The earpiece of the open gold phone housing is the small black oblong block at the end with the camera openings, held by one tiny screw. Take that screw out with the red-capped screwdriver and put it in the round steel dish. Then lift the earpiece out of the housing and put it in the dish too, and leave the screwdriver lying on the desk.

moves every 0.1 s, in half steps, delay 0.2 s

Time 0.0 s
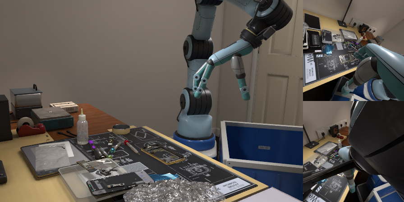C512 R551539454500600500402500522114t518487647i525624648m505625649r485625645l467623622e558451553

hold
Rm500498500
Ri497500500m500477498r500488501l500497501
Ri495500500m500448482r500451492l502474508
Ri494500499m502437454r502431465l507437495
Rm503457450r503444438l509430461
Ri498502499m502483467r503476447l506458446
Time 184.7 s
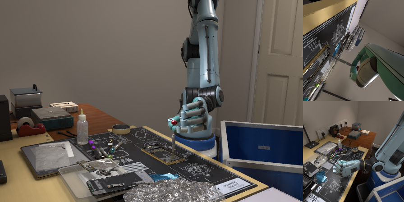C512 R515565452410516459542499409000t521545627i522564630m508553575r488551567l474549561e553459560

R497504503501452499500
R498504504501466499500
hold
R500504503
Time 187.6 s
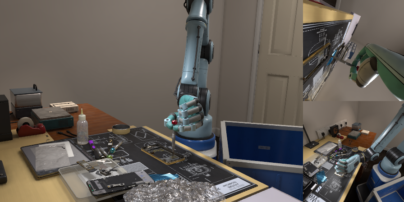C512 R516564451429517432569499427000t521545627i522564630m508553575r488551567l474549561e551460569

hold
hold
hold
R501498501
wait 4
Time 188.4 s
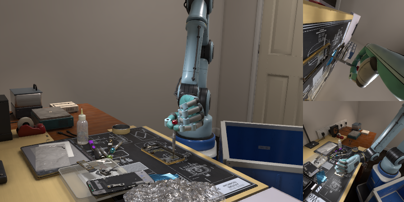C512 R516564451429517432569499427000t521545627i522564630m508553575r488551567l474549561e551459569

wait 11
R500502497
hold
R499504499t501513494i503485490
R500504500
hold
hold
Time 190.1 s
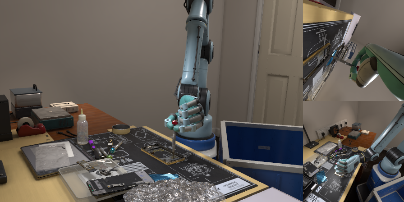C512 R516564451429517432569498427000t521545627i523564630m508553575r488551567l474549561e551460568

hold
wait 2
R500502503500494500500
R501504504499484501500
R498502504499472501500
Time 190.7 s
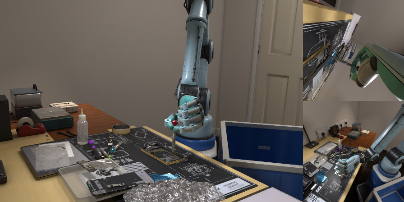C512 R516564451429517432569498427000t521545627i523564630m508553575r488551567l474549561e551460568

R497504503500462500500
R497502503500456500500
R497504503500454500500
R497504503500454500500
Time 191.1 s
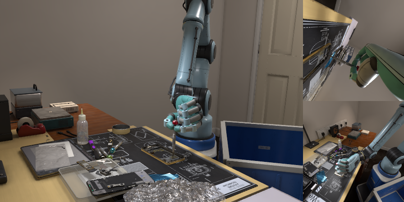C512 R516564451439516423578498438000t521545627i523564630m508553575r488551567l474549561e550460567

R494504503500454497500
R494504503500454497500
R496502504499452499500
R496502501500452500500
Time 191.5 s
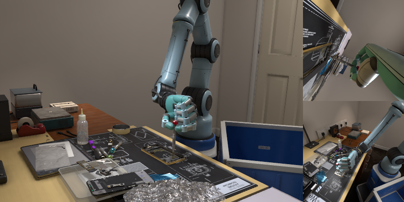C512 R517564451462516409592498461000t520545627i523564630m508553575r488551567l474549561e544460562

R496502501500452500500
R494504500500454500500
R496504501500454500500t503513494
R497502500500454500500
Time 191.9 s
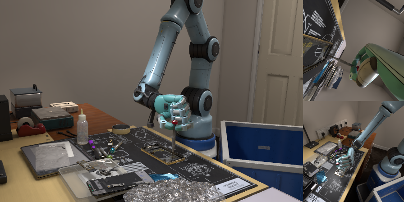C512 R518564451489516402599497488000t520545627i523564630m508553575r488551567l474549561e534461554

R497502500500452500500
R496504498500452500500
R496504498500452500500
R497504497500454500500
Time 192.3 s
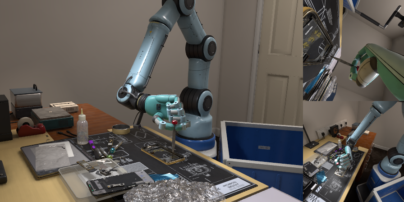C512 R519564451516516403599497515000t521545627i523564630m508553575r488551567l474549561e525464547

R499504499500454500500
R499504499500454500500
R499504499500456500500
R499504499500468500500
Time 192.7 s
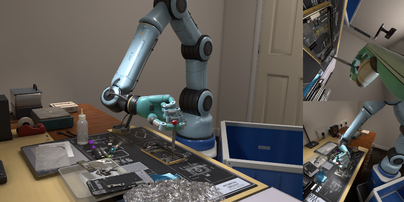C512 R519565451542516411591497542000t521545627i523564630m508553575r488551567l474549561e517469538

hold
hold
hold
hold
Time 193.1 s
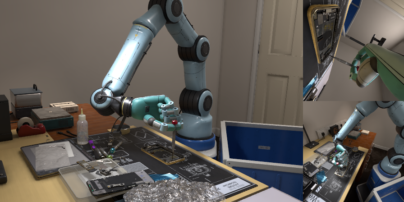C512 R520565452559516421580497559000t520545627i523564630m508553575r488551567l474549561e513472532

R500496500
R500488500
R497484500500510500500
R493486501500520500500
R488492505499536501500
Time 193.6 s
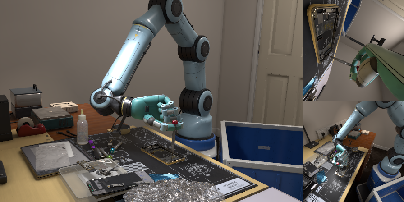C512 R520564452559516421580497560000t521545627i523564630m508553575r488551567l474549561e513472532

R486496508497546500500
R483496508499558501500
R479498506500568500500
R476498509500576500500
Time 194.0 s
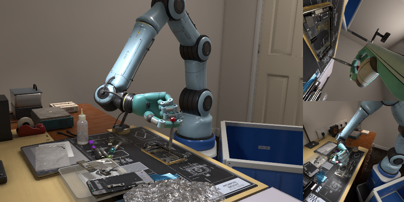C512 R518562452545516412589497545000t521545627i523564630m508553575r488551567l474549561e516468538

R473500509500584500500
R473500509500588500500
R470500509500592500500
R471500510500588500500
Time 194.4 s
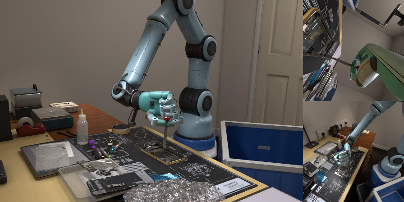C512 R512562452503516401600497503000t521545627i523564630m508553575r488551567l474549561e527463551

R474500510500582500500t504513493
R478500509501574501500
R481500509501568501500e559508557
R481500509500564500500e544512547
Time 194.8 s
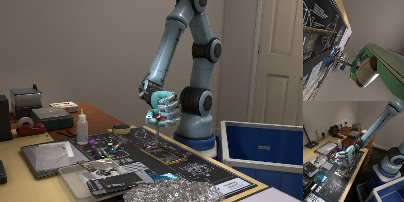C512 R504562453454515413588497453000t521545627i523564630m508553575r488551567l474549561e543460563

R483500505500562500500
R483500505500560500500
R484500504500558500500
R484500504500558500500
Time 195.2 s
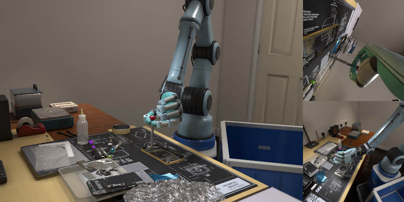C512 R499562456423515437563497422000t522545627i523564629m508553575r488551567l474549561e551461571

R481500504500562500500
R480498502500566500500
R477498502500570500500
R477498502501574501500
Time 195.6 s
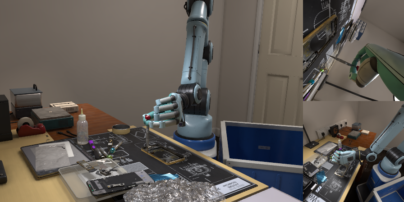C512 R494562458407516468532496405000t522545627i523564629m508553575r488551567l474549561e551462567

R477500502501574501500
R480500502501568501500
R484502501501560501500
R486500499501548501500
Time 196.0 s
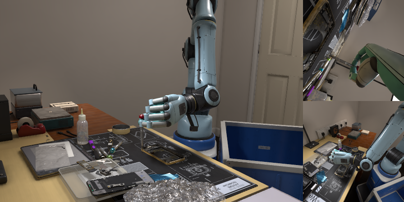C512 R490562461402516509490496401000t522545627i523564629m508553575r488551567l474549561e552463552

R490500498501538501500
hold
R497498500500510500500
R499498499
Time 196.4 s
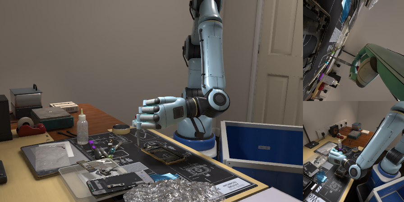C512 R487562463409516539460497408000t522545627i523564629m508553575r488551567l474549561e552465537

hold
hold
hold
hold
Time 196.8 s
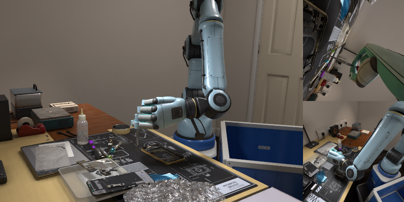C512 R487562463411516543456497410000t522545627i523564629m508553575r488551567l474549561e552466535

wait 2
R529500493
R557500485
R587500476
R600500475499502501500
R600502475
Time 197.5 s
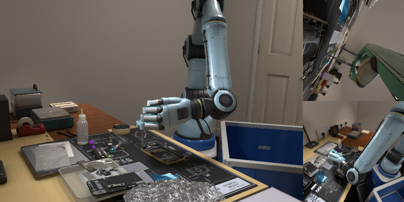C512 R493562461411516542457497410000t522545627i523564629m508553575r488551567l474549561e554466535

R593504476
R573506481
R554508485
R529506493
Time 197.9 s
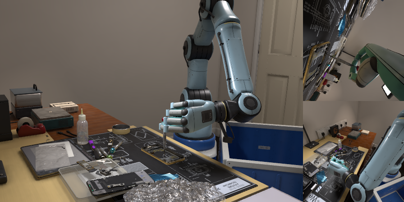C512 R509563457411516543456496410000t522545627i523564629m508553575r488551567l474549561e560468530

R513504496
hold
hold
hold
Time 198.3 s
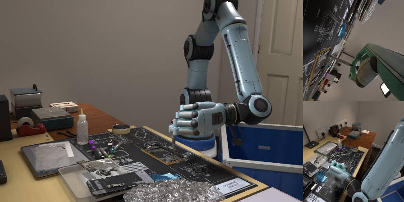C512 R515564455411516543456496410000t522545627i523564629m508553575r488551567l474549561e563469528

R499500499
R497500497
hold
hold
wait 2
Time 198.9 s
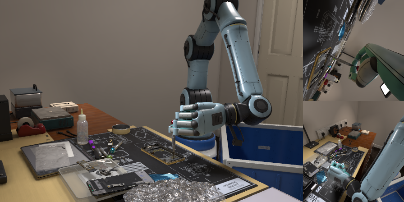C512 R514564455411516543456496410000t522545627i523564629m508553575r488551567l474549561e563469527

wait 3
R499502501
R499504501
hold
hold
R500502500
hold
hold
R500504500500494500500
R500504500500484500500
R503504503499472501500
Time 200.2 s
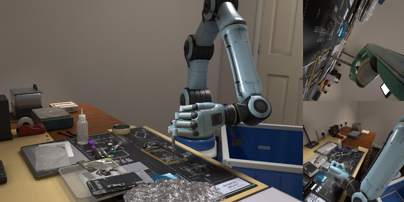C512 R514564455411516543456496410000t522545627i523564629m508553575r488551567l474549561e563469527

R503504503499462501500
R503504506499456501500
R501504504500454500500
R500504506500454500500
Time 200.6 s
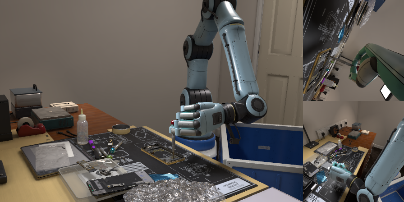C512 R514564454406516531468495405000t521545627i523564629m508553575r488551567l474549561e563467532

R500504506500454500500
R500504506500454500500
R501504504499452501500
R500504503500452500500e476496571
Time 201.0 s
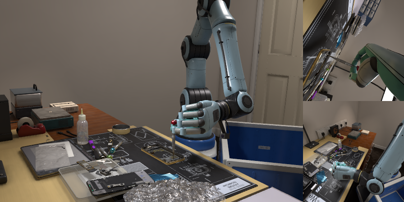C512 R514564454401515504495495400000t521545627i523564629m508553575r488551567l474549561e559464544

R500504506500452500500
R500504506501454501500
R501504504501454501500
R500504503500452500500
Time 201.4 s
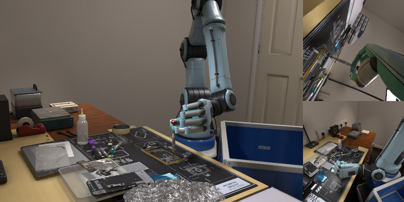C512 R514564453404515477523494403000t521545627i523564629m508553575r488551567l474549561e555463556

R498504504501452499500
R497504506501452499500
R497504506500454500500
R498504504500454500500
